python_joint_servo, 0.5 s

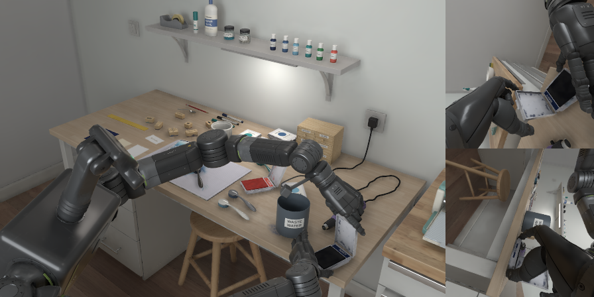R joints 104 -12 -52 30 108 -59 -136, 746 217 15, 59 64 -49, -71 70 6, 87, tips 18 5 125, 23 91 128, 4 124 121, -15 127 113, -35 116 93. L joints 132 38 -90 63 84 -59 -28, 812 287 111, 34 36 -87, -70 71 2, 58, tips 15 3 124, 15 -97 125, 6 -43 74, -10 -40 65, -21 -39 57. Torso joints 25. Camera 708 -730 864, -21 85 -48, 97 23 0
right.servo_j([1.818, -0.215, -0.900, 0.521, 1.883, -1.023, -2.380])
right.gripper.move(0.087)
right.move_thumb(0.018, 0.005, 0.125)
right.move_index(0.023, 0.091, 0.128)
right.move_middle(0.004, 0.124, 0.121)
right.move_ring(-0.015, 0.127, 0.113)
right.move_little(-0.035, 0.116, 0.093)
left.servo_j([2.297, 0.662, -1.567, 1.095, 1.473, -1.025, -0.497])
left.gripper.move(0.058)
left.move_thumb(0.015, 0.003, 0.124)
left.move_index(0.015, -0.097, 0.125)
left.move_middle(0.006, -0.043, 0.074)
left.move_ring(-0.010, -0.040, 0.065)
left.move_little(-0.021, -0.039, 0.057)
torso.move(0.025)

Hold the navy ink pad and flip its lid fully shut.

right.servo_j([1.818, -0.215, -0.900, 0.523, 1.883, -1.023, -2.379])
right.gripper.move(0.072)
right.move_thumb(0.020, 0.018, 0.125)
right.move_index(0.022, 0.080, 0.128)
right.move_ring(-0.015, 0.128, 0.113)
right.move_little(-0.035, 0.116, 0.094)
left.servo_j([2.293, 0.529, -1.480, 0.671, 1.662, -1.239, -0.899])
left.gripper.move(0.059)
left.move_thumb(0.015, 0.004, 0.124)
left.move_middle(0.006, -0.044, 0.073)
left.move_little(-0.021, -0.039, 0.060)
